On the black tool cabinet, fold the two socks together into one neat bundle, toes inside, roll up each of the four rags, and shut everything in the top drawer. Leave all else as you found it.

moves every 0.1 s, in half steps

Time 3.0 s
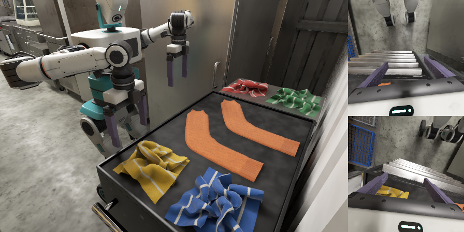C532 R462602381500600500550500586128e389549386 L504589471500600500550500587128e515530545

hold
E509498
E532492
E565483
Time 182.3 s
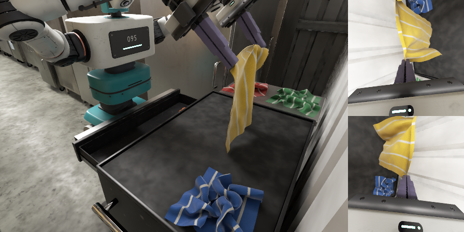C532 R533535359565570470556429457002e422508354 L566535401544570444445571544003e544505512

hold
hold
hold
R508492494499500498500 L508492494497500500500
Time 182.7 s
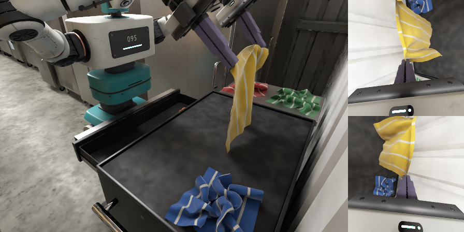C532 R533535359565570470556429457002e422508354 L566535401544570444445571544003e544505512

R516484487497500497500 L517484486496500498500
R524478478496500495500 L526478482495500494500
R530476473494500492500 L532474477494500492500
R533476471494500492500 L534474475494500492500
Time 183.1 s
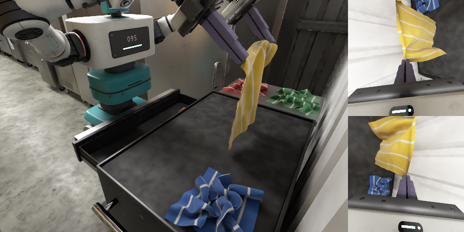C532 R538530355568567469554426458002e424508355 L571531397546566441447574542003e544505509

R533478471494500492500 L536476474494500492500
R533482471494500492500 L537480473494500492500
R533486471494502492500 L537486473494500492500
R536490471495502494500 L537492473495500494500
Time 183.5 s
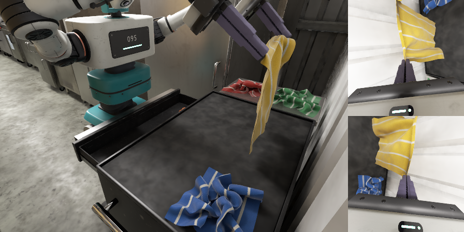C532 R546527349571562466550422461002e428508356 L579526391550561439451578539003e544506505

R537494470495500494500 L537494473495500494500
R537496470 L536494471
R536496468496500495500 L536496471496500495500
R536496468495500494500 L537496470495500494500
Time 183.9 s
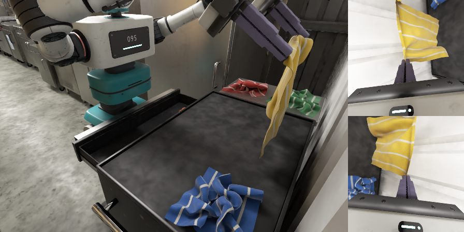C532 R554525342573559465547420463002e434510358 L587525384551558437454581537003e544507499

R536496468495500494500 L539496471
R530498473 L531498475496500495500
R522500482497502497500 L523498481
R511498491 L514498492
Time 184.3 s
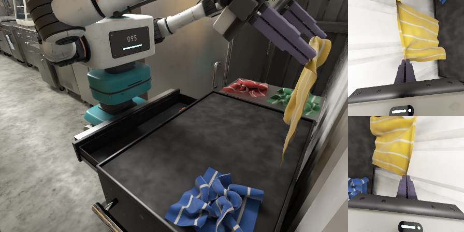C532 R560525337574556464545418465002e439512360 L593525379553555436456583535003e543509493

hold
hold
R500500500
hold
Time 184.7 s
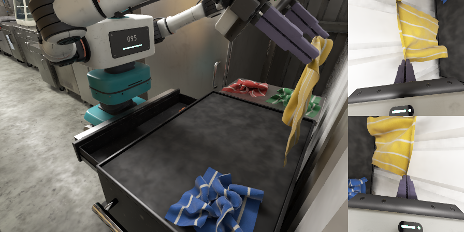C532 R561525336575555463544417465002e440512361 L594525379553555436457583535003e543509492

hold
hold
hold
R493510503 L494510505
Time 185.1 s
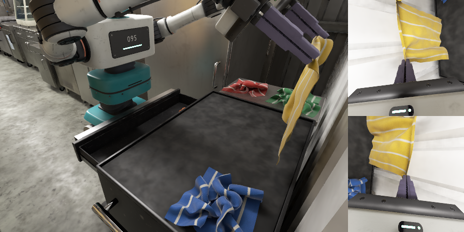C532 R561525337575555463544417465002e440512361 L595525379553555436456583535003e543509492

R485522510501500502500 L486522511501498502500
R475532517503500503500 L477534519503500503500e508498527
R469538522504500505500 L470538524504500505500
R467538526505500506500 L469536528504500505500
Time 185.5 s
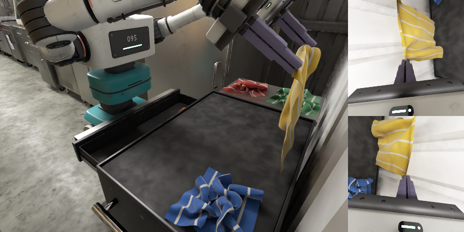C532 R557532340574557464546419464002e435513357 L590532382552557437455582536003e544510498

R466534528505500506500 L465534530505500506500
R463530530505500506500 L464532532506500508500
R458526531505500509500 L461528531506500508500
R458526531505500509500e474492493 L459526533505500506500
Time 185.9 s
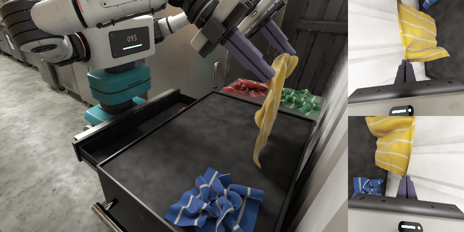C532 R548538347571562466550422461002e429514354 L582539389550562439451578539003e546510504

R459526533505500506500 L461526534505500506500
R461530531506500508500 L462530533506500508500
R463532530506500508500 L463532530506500508500
R463534527506500508500 L464534529506500508500
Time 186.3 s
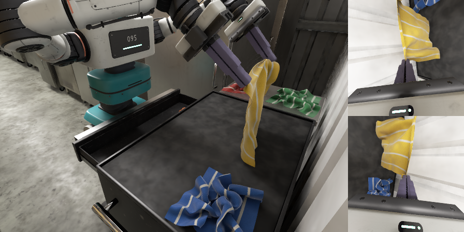C532 R540545354568567469553426458002e424514352 L573545396547566441447574542003e547511510

R463536527506500508500 L466536528506500508500
R466536528506500508500 L466538528506500508500
R467538526505500509500 L467540529506500508500
R467540526505500509500 L469540528506500508500e501500514
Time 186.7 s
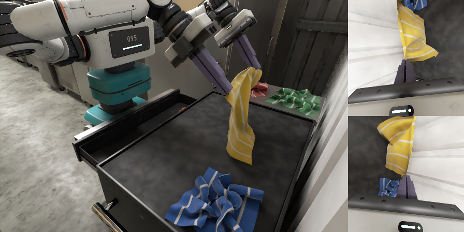C532 R532553360564571472557431456002e420516350 L565553402543571444443569545003e548512514

R467540526506500508500 L467540526506500508500
R466540525506502508500 L467538526506500508500
R466542525506500508500 L467542526508500507500
R469542525508500509500 L470542527509500508500
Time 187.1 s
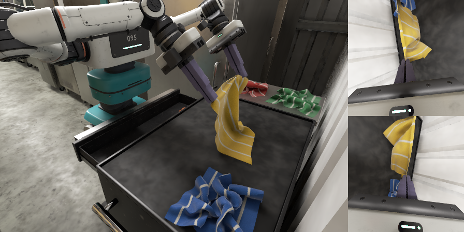C532 R524562366560576475561436453002e417518349 L558562408539575447440564548003e548513517

R468542523508500509500 L469540525508500509500
R469542525506500511500 L469542525508500509500
R469542525507500512500 L469544525509500511500
R469542525509500511500e493504498 L472542525509500511500
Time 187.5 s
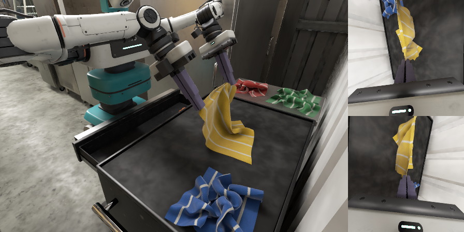C532 R518570370555581478564442450002e416520348 L552570413534580451436558551003e549516518

R469542522508500509500 L472542525508500509500
R469542522508500509500 L469542525508500509500
R469544525509500511500 L470542524509500511500e501504502
R469542525509500511500 L470542524509500511500
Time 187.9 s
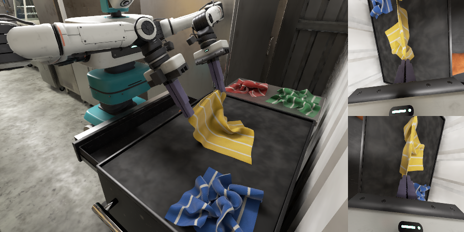C532 R511580376548586484569451446002e414522347 L544581419527586456432549554003e550518519

R468540523507500512500 L469540525509500511500
R466540525507500512500 L469542528510500512500
R469540525510502512500 L469542528510500512500
R469542525510500512500 L467542526510500512500
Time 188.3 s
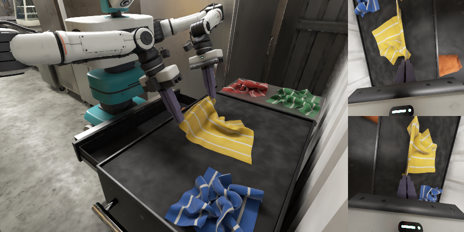C532 R504589382541591490572461443002e414525346 L537590424519591462428539557003e551521520

R466542525510500512500 L469540525512500511500
R466540525510500512500 L469540525510500510500
R469538525509500511500 L469540525509500511500
R475532520508500509500 L476532522508500509500
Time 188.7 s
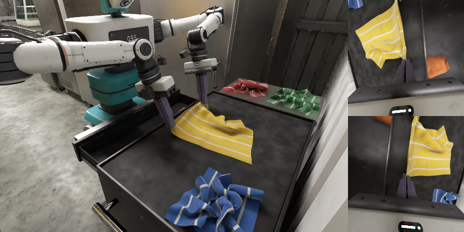C532 R497597387533594496575471441002e414529345 L531598429513594468425530559003e551524519

R481524515506500508500 L483524517506500508500
R489514509 L489514509
Re501494502
Le499494498
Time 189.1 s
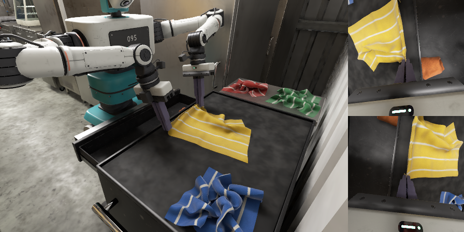C532 R494602390529596499576476440002e414530345 L527602432509595472424525560003e552526519

hold
hold
R503496497502500506500 L502496499505500506500
R507490497507500512500 L503490495509500511500
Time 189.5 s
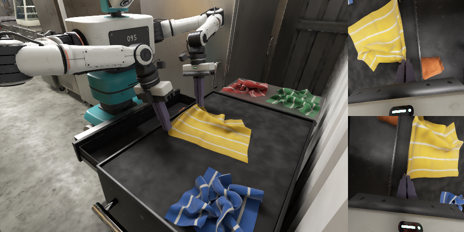C532 R494601390528596500577478440002e415529346 L528602432507596473424523560003e552525518

R510488497514500517500 L507488489514500517500
R512488496516500520500 L508490488516500520500
R514492492518500522500 L510492487518500522500
R517496489518500522500 L513496487518500522500
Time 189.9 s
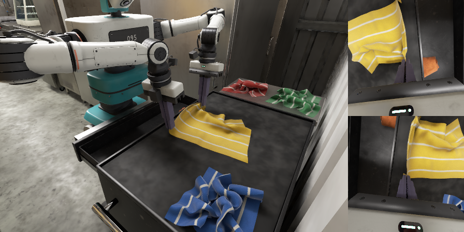C532 R497599388513599511579496438002e421529347 L529599429493598484422504562003e552525513

R518498488518500522500 L516498487518500522500
R517500486518500522500 L517498486518500522500
R517502486516502520500 L517502486516500520500
R516506487515502519500 L517506486515500519500
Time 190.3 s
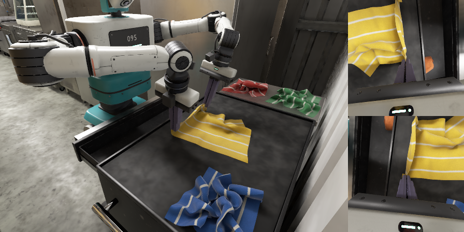C532 R500599385496597524577518439002e430531350 L533599426476597497423482561003e551528503

R516510487514500517500 L516510487515500519500
R516514487514500517500 L516514487514500517500
R516518487515500519500 L514518489514500517500
R512518490515500519500 L512518490517500517500
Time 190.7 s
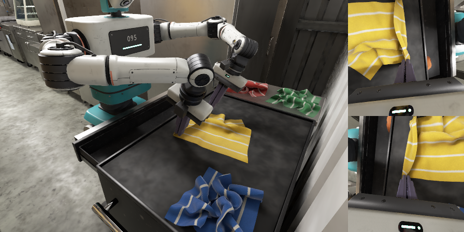C532 R504602383483592536573536442002e440536354 L536602424462592508427465558003e549533492

R509516492511500517500 L511516491514500514500
R506512495507500512500 L505512493510500512500
R503506497505500506500 L503506497
hold
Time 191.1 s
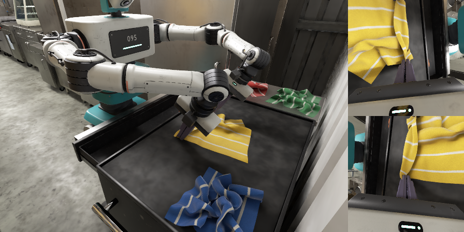C532 R505604382475587542569547445002e448540359 L538605422453587515431453555003e546538483

hold
hold
L500500500500500500510
L502500499499500498500
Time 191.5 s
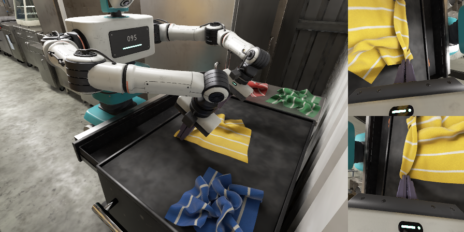C532 R505604382474587542569547445002e448540359 L538605422454587515431454555003e546538483

L505498496497500497500
L506498495497500497518
L508498494496500495500
L509498492495500494504
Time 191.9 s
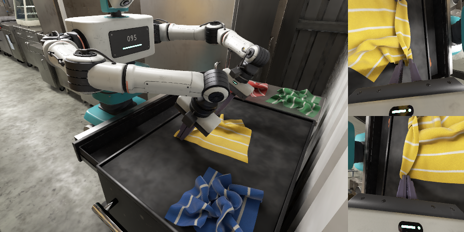C532 R505604382474587542569547445002e448540359 L539604421457589512429458556024e546537484

L509494492497500493500
L512490493495500491500
L514482492493500488500
L517476489492500483500
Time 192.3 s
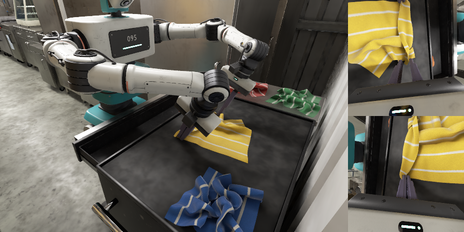C532 R505604382474587542569547445002e448540359 L542601419464593508426466558025e547534486

L518478488493498482500
L523486487495494484495e499476506
L527492486496488485500e498478504
L533494487499482486490
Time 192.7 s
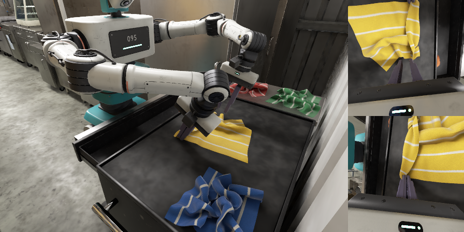C532 R505604382474587542569547445002e448540359 L548598416476597503419478554025e547529487

L536496484500480484500
L537498483500480484487
L536498484499482486500
L533500484499482486500
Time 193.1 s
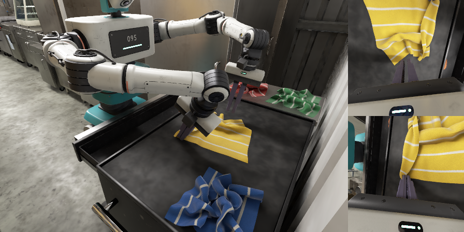C532 R505604382474587542569547445002e448540359 L556598413487599500410488541011e546527485

L530502483499482486500
L525506483499482486489
L520516484500484487500
L517526486501486489500
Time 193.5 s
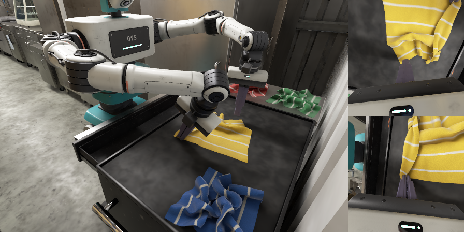C532 R505604382474587542569547445002e448540359 L561600409496600499404497529000e544526483

L514530489501488492500
L509526492501490494500
L505514496
hold
